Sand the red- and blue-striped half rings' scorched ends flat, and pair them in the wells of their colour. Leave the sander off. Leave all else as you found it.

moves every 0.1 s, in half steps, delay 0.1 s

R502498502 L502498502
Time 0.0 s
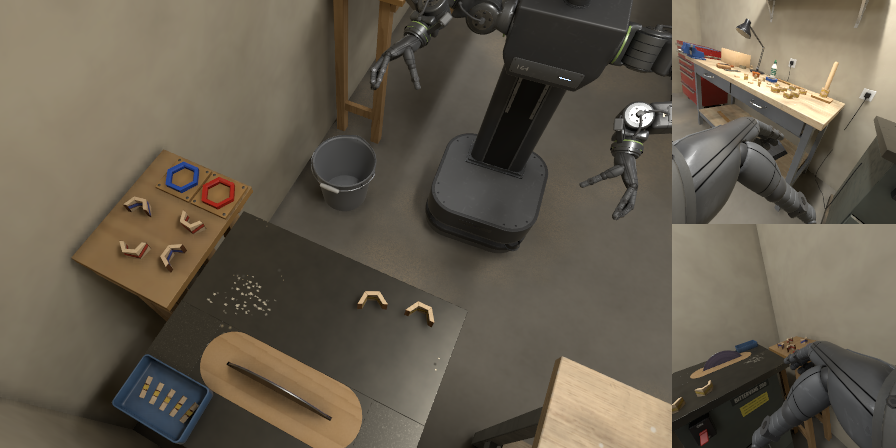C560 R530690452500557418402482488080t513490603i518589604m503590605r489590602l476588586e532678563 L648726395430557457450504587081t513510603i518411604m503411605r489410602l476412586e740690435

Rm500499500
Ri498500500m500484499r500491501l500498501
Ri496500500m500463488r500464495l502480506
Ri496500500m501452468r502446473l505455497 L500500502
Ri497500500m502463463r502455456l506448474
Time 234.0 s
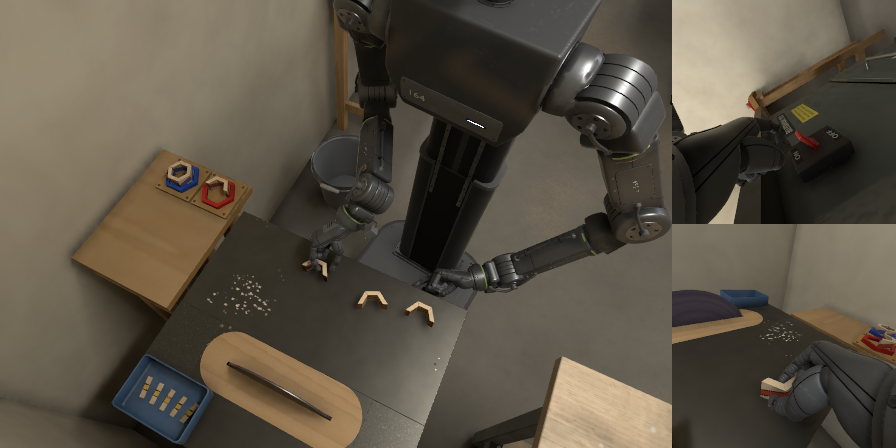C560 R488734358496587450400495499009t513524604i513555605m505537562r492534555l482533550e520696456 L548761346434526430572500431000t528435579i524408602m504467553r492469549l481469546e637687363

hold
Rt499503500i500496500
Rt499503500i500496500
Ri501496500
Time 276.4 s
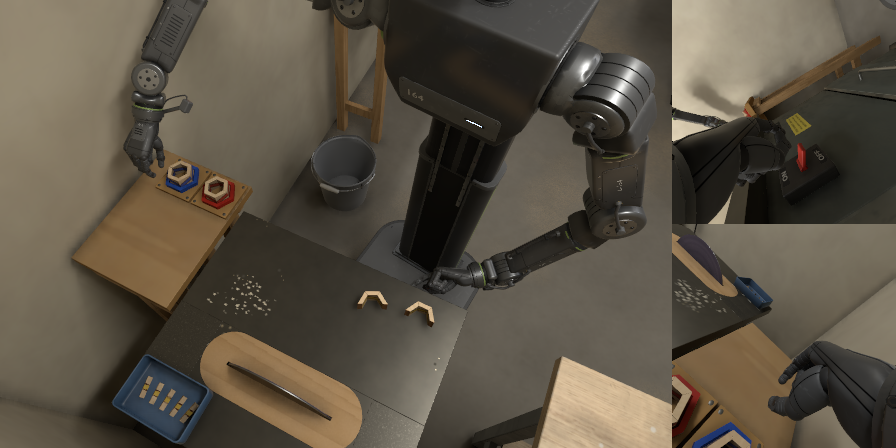C560 R393707408499599490460490409009t512524605i513555605m505536563r492534555l482533550e445625476 L551771352433526430572500431000t528435579i524408602m504467553r492469549l481469546e630691368

R517482519496534500500e509456511
R517482519496532500500e504440494
R520480521496532500500e491410463
R525478518496534498500
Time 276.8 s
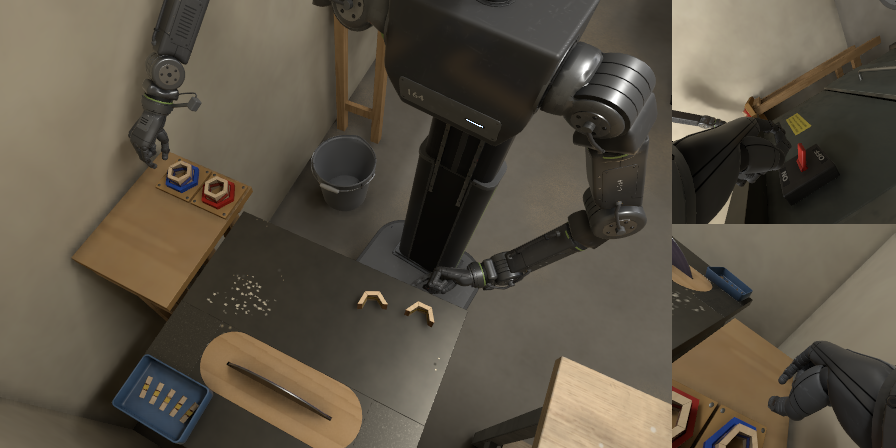C560 R395704412496599488442488420009t512524605i513555605m505536563r492534555l482533550e446616478 L551771352433526430572500431000t528435579i524408602m504467553r492469549l481469546e630691368

R531478512496536498500
R533480514496540498500
R534478521496548498500
R532476528496550500500
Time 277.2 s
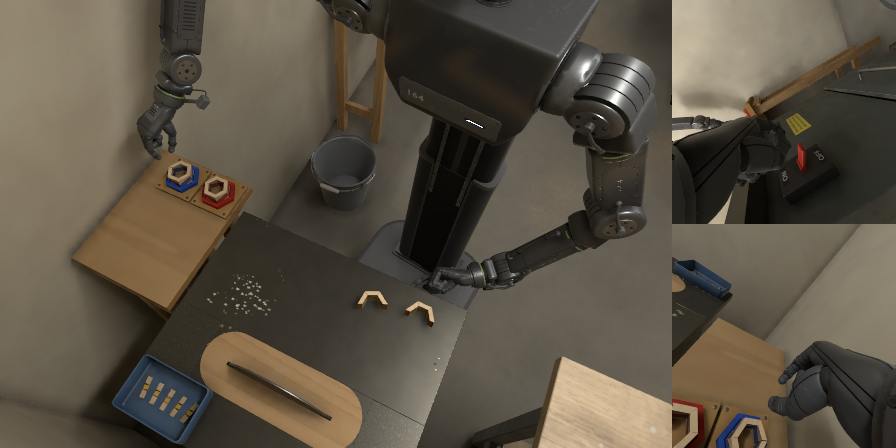C560 R399700414494599487426487434009t512524605i513555605m505536563r492534555l482533550e444599466 L551771352433526430572500431000t528435579i524408602m504467553r492469549l481469546e630691368

R524482524498538500500
hold
R507496508
hold
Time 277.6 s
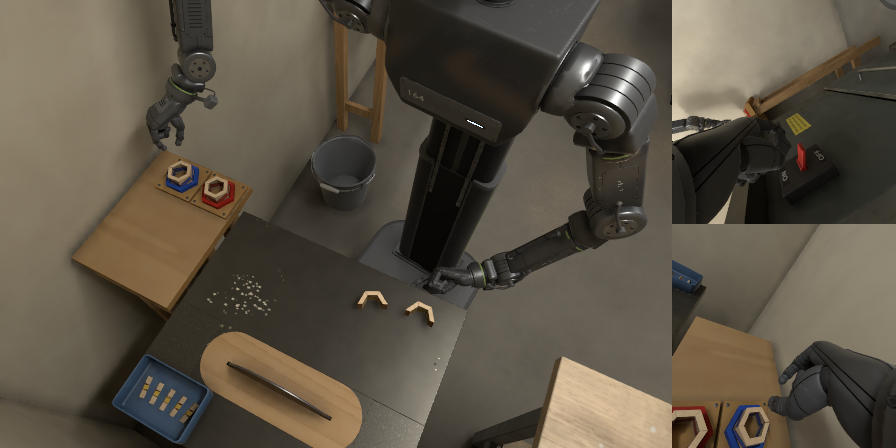C560 R403698417491599487415486450009t512524605i513555605m505536563r492534555l482533550e444590458 L551771352433526430572500431000t528435579i524408602m504467553r492469549l481469546e630691368

hold
hold
hold
R488514501502500498500
R472534500506498494500
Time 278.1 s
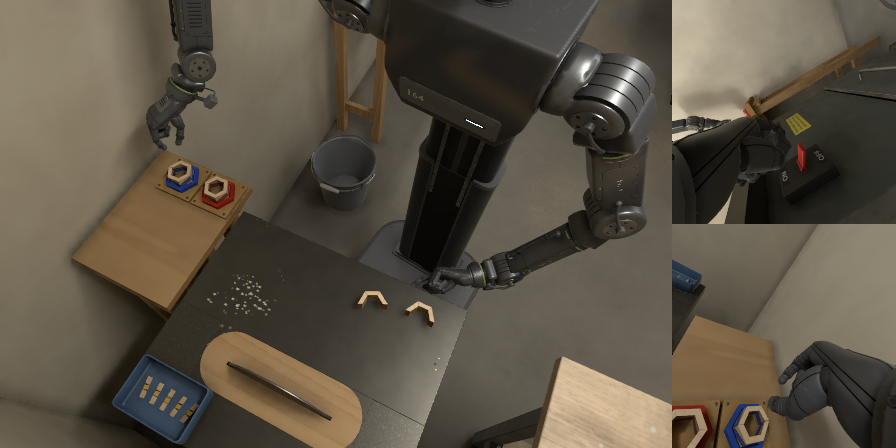C560 R403698417491599487415486450009t512524605i513555605m505536563r492534555l482533550e444590457 L551771352433526430572500431000t528435579i524408602m504467553r492469549l481469546e630691368

R454556500507498487500
R442570500509498485500e469574492
R438576503509500485500e469582488
R440574505509500485500e473582488
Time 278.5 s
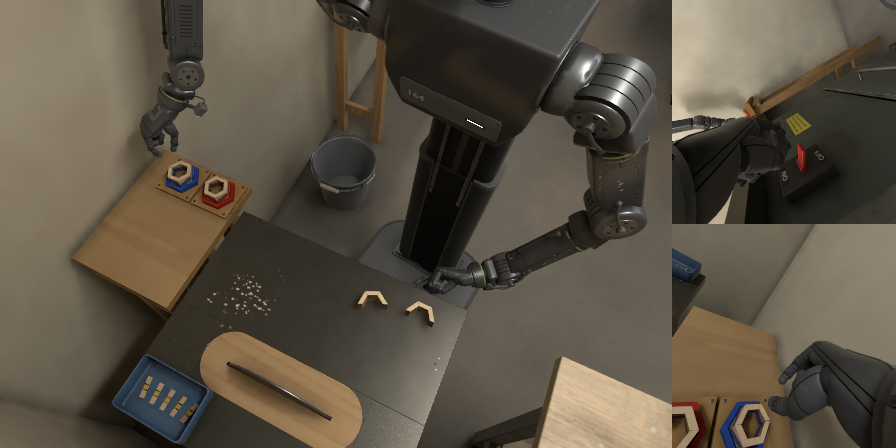C560 R397706417497599490415492449009t512524605i513555605m505536563r492534555l482533550e441598457 L551771352433526430572500431000t528435579i524408602m504467553r492469549l481469546e630691368

R448562504509500487500e482574495
R458548503507500491500e486568499
R474530504e492544499
R488514503502500498500
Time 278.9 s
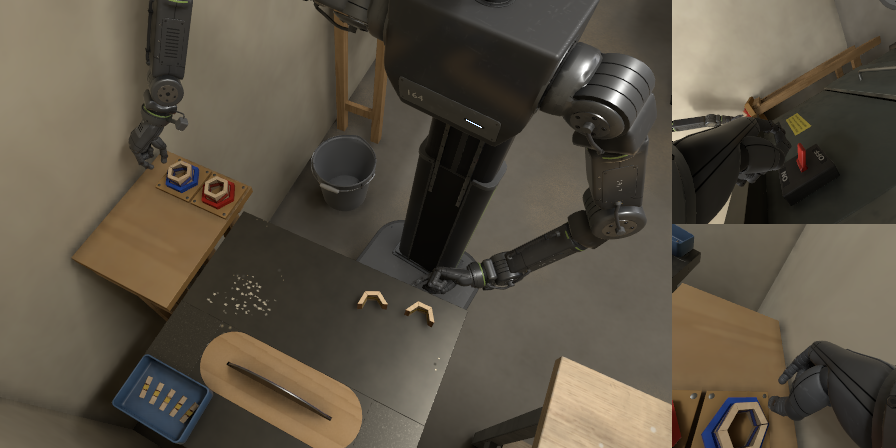C560 R387717418505600495414502448009t512524605i513555605m505536563r492534555l482533550e437610456 L551771352433526430572500431000t528435579i524408602m504467553r492469549l481469546e630691368

hold
hold
hold
hold
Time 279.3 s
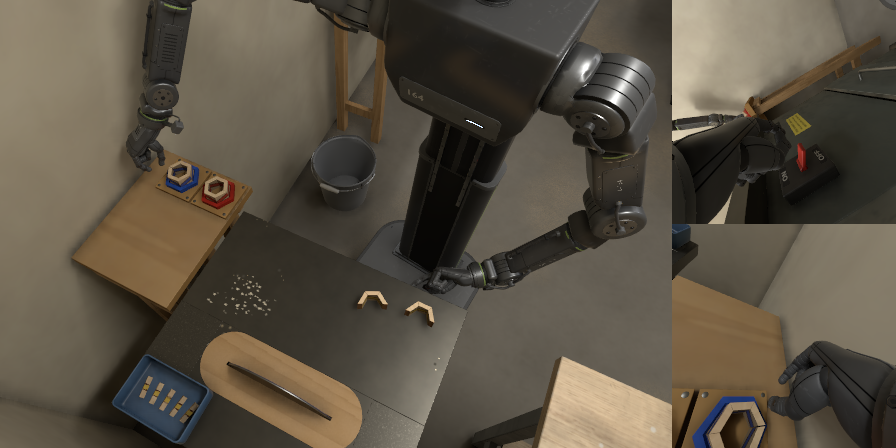C560 R386719418507600496414504448009t512524605i513555605m505536563r492534555l482533550e437613456 L551771352433526430572500431000t528435579i524408602m504467553r492469549l481469546e630691368

hold
R510478501t500494500i500506500
R520456500t500489500i500511500
R530428502
R534410503
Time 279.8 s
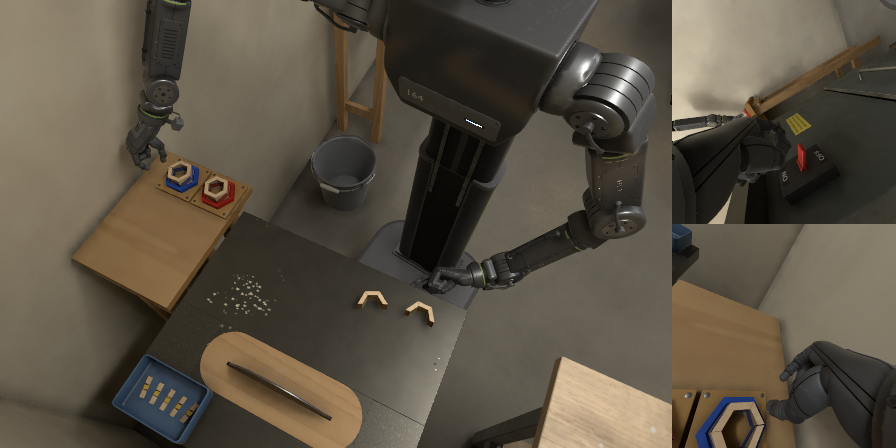C560 R387715418507600496415503448020t512517605i513562605m505536563r492534555l482533550e437610456 L551771352433526430572500431000t528435579i524408602m504467553r492469549l481469546e630691368

R537404505
R535408507
R531420506
R526436504
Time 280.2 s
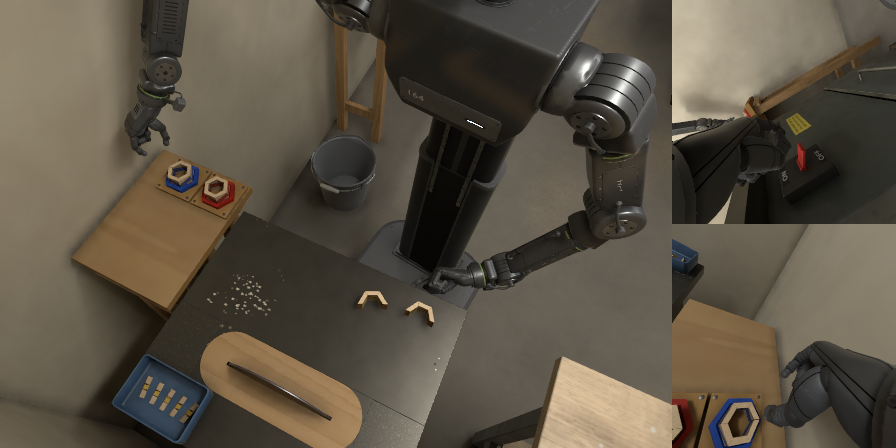C560 R392701419506600496414503448026t512513605i513566605m505536563r492534555l482533550e441596456 L551771352433526430572500431000t528435579i524408602m504467553r492469549l481469546e630691368

R518458503
hold
hold
hold
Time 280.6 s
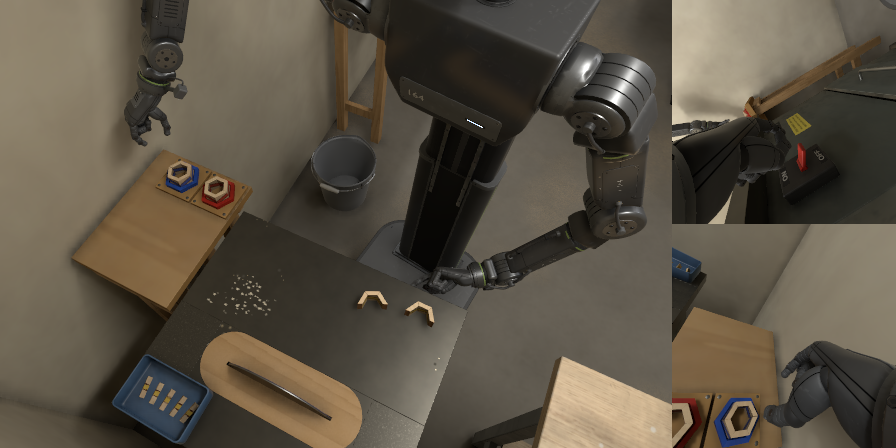C560 R395694419506600496414503448026t512513605i513566605m505536563r492534555l482533550e445588456 L551771352433526430572500431000t528435579i524408602m504467553r492469549l481469546e630691368

hold
hold
hold
hold
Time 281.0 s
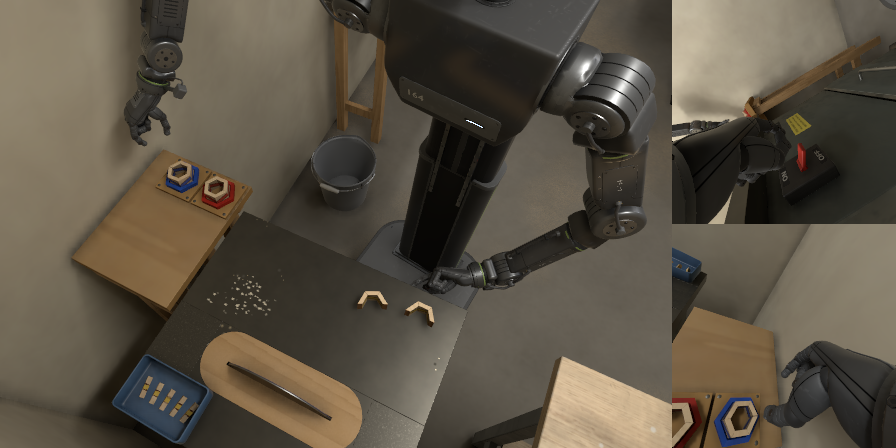C560 R395694419507600496414504448026t512513605i513566605m505536563r492534555l482533550e445588457 L551771352433526430572500431000t528435579i524408602m504467553r492469549l481469546e630691368

hold
hold
hold
hold
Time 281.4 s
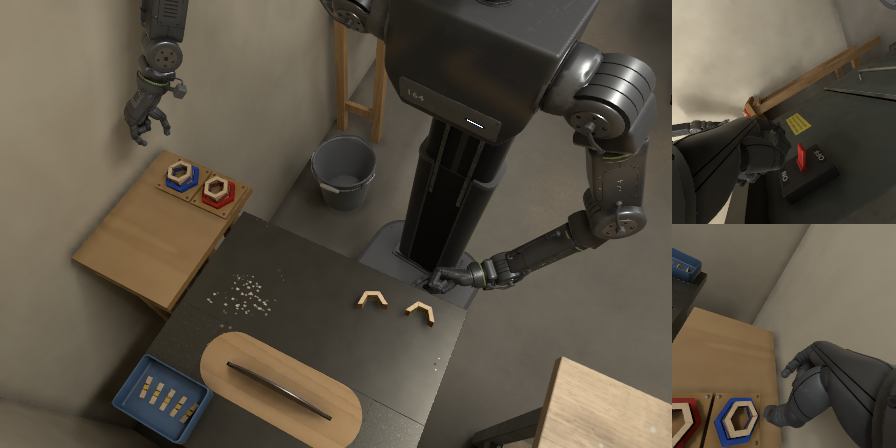C560 R395694419506600496414503448026t512513605i513566605m505536563r492534555l482533550e445588457 L551771352433526430572500431000t528435579i524408602m504467553r492469549l481469546e630691368

done
